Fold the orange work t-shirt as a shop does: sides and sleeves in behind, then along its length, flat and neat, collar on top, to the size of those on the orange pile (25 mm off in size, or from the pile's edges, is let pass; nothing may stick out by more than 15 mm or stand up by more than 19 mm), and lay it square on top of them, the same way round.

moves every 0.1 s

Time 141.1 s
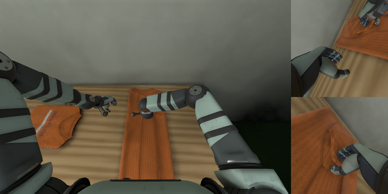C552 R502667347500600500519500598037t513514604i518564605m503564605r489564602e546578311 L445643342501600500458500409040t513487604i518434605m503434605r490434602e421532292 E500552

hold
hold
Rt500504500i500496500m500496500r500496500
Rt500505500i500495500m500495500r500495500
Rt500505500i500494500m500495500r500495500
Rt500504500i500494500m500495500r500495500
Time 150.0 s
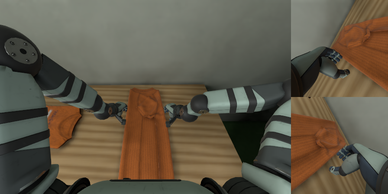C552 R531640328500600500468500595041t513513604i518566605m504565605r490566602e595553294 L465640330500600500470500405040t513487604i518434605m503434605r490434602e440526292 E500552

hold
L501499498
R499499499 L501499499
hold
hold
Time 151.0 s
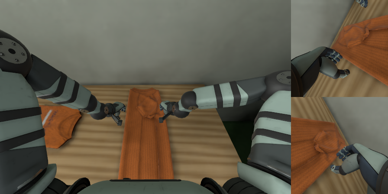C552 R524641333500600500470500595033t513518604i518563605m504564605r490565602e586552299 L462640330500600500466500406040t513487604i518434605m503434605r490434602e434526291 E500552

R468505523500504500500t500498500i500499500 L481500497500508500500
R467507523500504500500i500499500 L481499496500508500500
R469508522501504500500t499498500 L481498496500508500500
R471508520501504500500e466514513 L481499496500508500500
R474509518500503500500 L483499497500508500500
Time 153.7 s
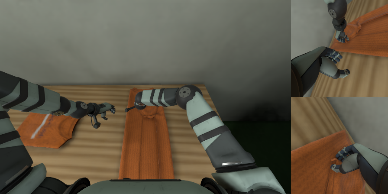C552 R484667360500600500485500599024t512521605i518557605m504557606r490558602e537577310 L446640327500600500444500417040t513487604i518434605m503434605r490434602e414528284 E500552

Rt500506500i500495500m500495500r500495500
Rt500505500i500495500m500494500r500495500
Rt500506500i500494500m500494500r500494500
Rt500506500i500494500m500494500r500494500
Rt500506500i500494500m500494500r500494500
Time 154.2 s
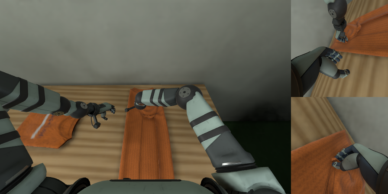C552 R484667360500600500485500599008t512528605i518549606m504549606r490550602e537577310 L446640327500600500444500417040t513487604i518434605m503434605r490434602e414528284 E500552

Rt500507500i500494500m500494500r500494500
Rt500507499i500494499m500494499r500494500
Rt500508499i500493498m500494499r500494500
Rt500507499i500493498m500493499r500494499
Rt500505499r500495499
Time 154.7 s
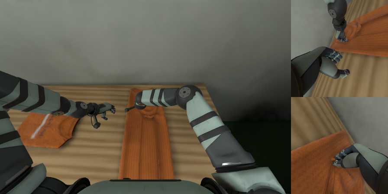C552 R484667360500600500485500599001t512530606i519545606m503543607r489540602e537577310 L446640327500600500444500417040t513487604i518434605m503434605r490434602e414528284 E500552

Rt502522492i498489496m500493496
Rt504537482i497481491m501489493
Rt507547471i497474486m501485490
hold
Rm503485491r501495497
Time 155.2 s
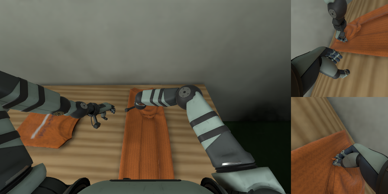C552 R484667360500600500485500599000t513533606i518545606m504544607r489538602e537577310 L446640327500600500444500417040t513487604i518434605m503434605r490434602e414528284 E500552

Ri497473485
hold
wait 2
Rr501499500
hold
hold
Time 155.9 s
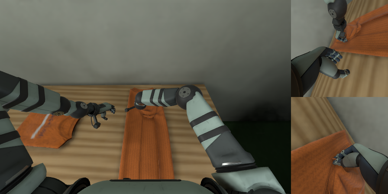C552 R484667360500600500485500599000t513534606i518546607m503543607r491534600e537577310 L446640327500600500444500417040t513487604i518434605m503434605r490434602e414528284 E500552

hold
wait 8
R502497500
R503494501
R504490502
R504487503
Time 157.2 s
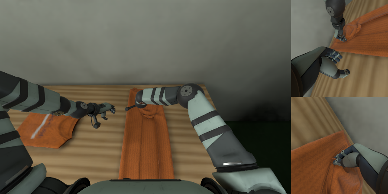C552 R485664360500600500485500599000t513534606i518546607m503543607r491534600e538575310 L446640327500600500444500417040t513487604i518434605m503434605r490434602e414528284 E500552

R506485505
R508483506
R509481506e509492502
R510480507
R513479508
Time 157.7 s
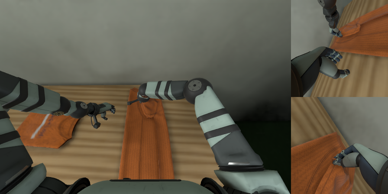C552 R489654365500600500485500599000t513534606i518546607m503543607r491534600e543570311 L446640327500600500444500417040t513487604i518434605m503434605r490434602e414528284 E500552

R516477509
R517478509
R517479509
R514481508
R511485506
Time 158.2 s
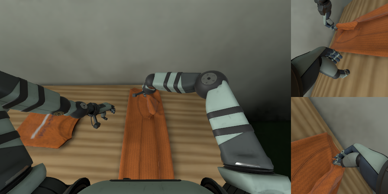C552 R497644369500600500485500599000t513534606i518546607m503543607r491534600e549562310 L446640327500600500444500417040t513487604i518434605m503434605r490434602e414528284 E500552

R507492502
R503497500
hold
R501499499
hold
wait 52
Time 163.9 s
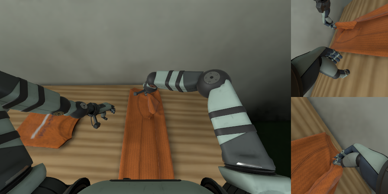C552 R498642370500600500485500599000t513535606i518546607m503543607r491534600e551561310 L446640327500600500444500417040t513487604i518434605m503434605r490434602e414528284 E500552

R505494500 L503499501501503500500
R510488500 L505498502500506500500
R514482501 L507497503500509500500
R517480501 L510496504500511500500
R519479501 L511496505500513500500
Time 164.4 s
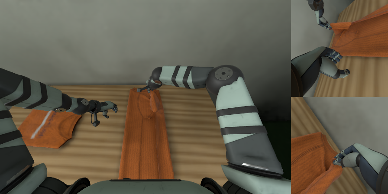C552 R504636371500600500485500599000t513535606i518546607m503543607r491534600e556556309 L448639329500600500434500425040t513487604i518434605m503434605r490434602e415529285 E500552

R521479500 L511496505500514500500
R522481500 L510496506500513500500
R523484499e520494495 L511496506500513500500
R523487499 L511496506500514500500
R523488499 L511496506500514500500
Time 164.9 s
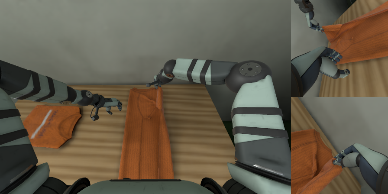C552 R516626372500600500485500599000t513535606i518546607m503543607r491534600e566550306 L454637333500600500415500447040t513487604i518434605m503434605r490434602e418530288 E500552

R523488498 L511496506500514499500
R524490497 L510496505500513499500
R523492497 L509496505500512500500
R521494497 L510496505501512500500
R518496497 L508497504501510500500
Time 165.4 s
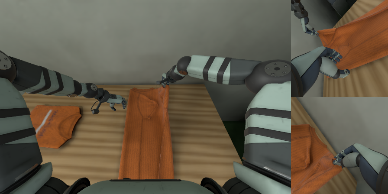C552 R528622371500600500485500599000t513535606i518546607m503543607r491534600e576547302 L459635337500600500405500469040t513487604i518434605m503434605r490434602e421532291 E500552

R514497497 L505498502500507500500
L503498500
R502499499 L501499499500501500500
hold
hold
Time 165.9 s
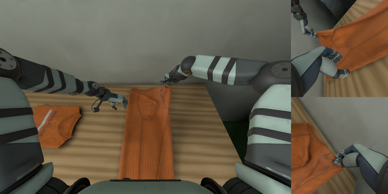C552 R531622371500600500485500599000t513535606i518546607m503543607r491534600e579547301 L460635337500600500404500473040t513487604i518434605m503434605r490434602e422532292 E500552

hold
hold
hold
hold
L500499499
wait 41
R498501496
R496503494
R493505492
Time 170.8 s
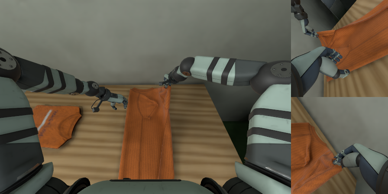C552 R529623369500600500485500599000t513535605i518546607m503543607r491534600e579547301 L460635337500600500404500473040t513487604i518434605m503434605r490434602e422532292 E500552

R492506491
R491507491
R490509490
R490509490
R491509490
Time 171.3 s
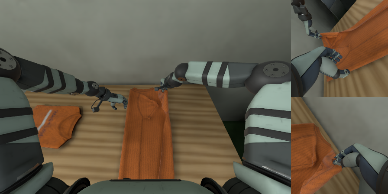C552 R525627365500600500485500599000t513535605i518546607m503543607r491534600e577548302 L460635337500600500404500473040t513487604i518434605m503434605r490434602e422532292 E500552

R491509491
R491509491
R491509491e495508505
R491509492
R492510492
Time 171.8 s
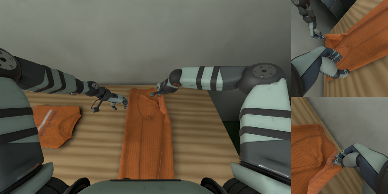C552 R520633361500600500485500599000t513535605i518546607m503543607r491534600e574551304 L460635337500600500404500473040t513487604i518434605m503434605r490434602e422532292 E500552

R492510492
R492509492
R493508493
R495507495
R496505496
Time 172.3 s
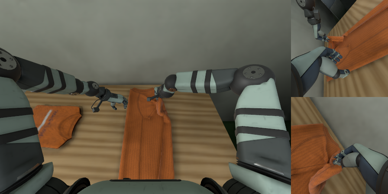C552 R516638358500600500485500599000t513535605i518546607m503543607r491534600e571553306 L460635337500600500404500473040t513487604i518434605m503434605r490434602e422532292 E500552

hold
hold
hold
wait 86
R501500499501499500500 L506503500499497499500t500499500i500501500m500501500r500502500
R501499499501497500500 L513507501497494498500t500496500i500502500
